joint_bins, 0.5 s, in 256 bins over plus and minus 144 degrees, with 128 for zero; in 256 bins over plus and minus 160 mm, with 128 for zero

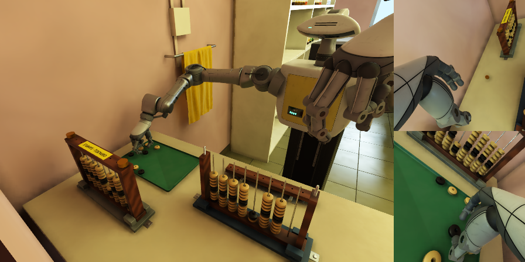R joints 40 86 -49 100 76 -43 21, 649 -523 25, 0 0 -100, 99 17 0, 21, tips 15 24 122, 17 77 124, 7 47 80, -11 43 71. L joints 97 58 -46 84 91 -91 21, 702 209 434, 0 0 -100, -87 50 0, 54, tips 13 -16 134, 26 -86 135, 6 -86 135, -11 -44 71. Torso joints 593. Base. Camera 1015 250 577, -59 -64 -49, -71 70 -6

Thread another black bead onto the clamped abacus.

127 127 128 128 126 129 128 30 129 133 128 129 122 128 128 128 128 128 128 128 128 128 128 128 128 128 128 133 128 128 128 128 128 128 128 128 128 128 128 128 128 128 128 128
